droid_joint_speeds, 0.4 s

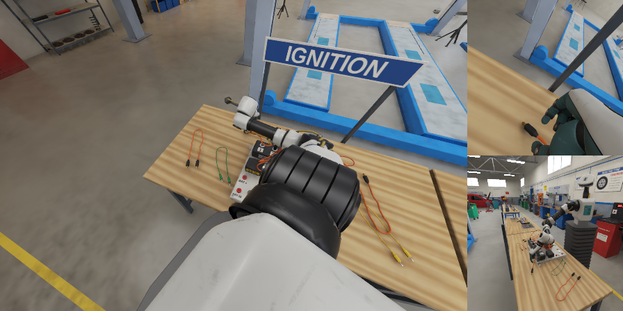R joints -6 53 89 18 -71 89, 379 -616 120, 12 6 -99, 20 -98 -3, 17, tips 15 24 124, 16 69 125, 6 44 74, -10 40 66, -22 39 59. Torso joints 445. Base. Head -52 55. Camera 34 -64 736, 35 -45 -82, -79 -61 0

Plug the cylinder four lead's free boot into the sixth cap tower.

[0.52, -0.71, -0.62, -1.42, -0.32, 0.22, 0.82, 0.000, 0.000, 0.000, 0.000, 0.000, 0.000, 0.000, 0.000, 0.000, 0.000, 0.000, 0.000, 0.000, 0.000, 0.000, 0.000, 0.000, 0.000, 0.000, 0.00, 0.00]
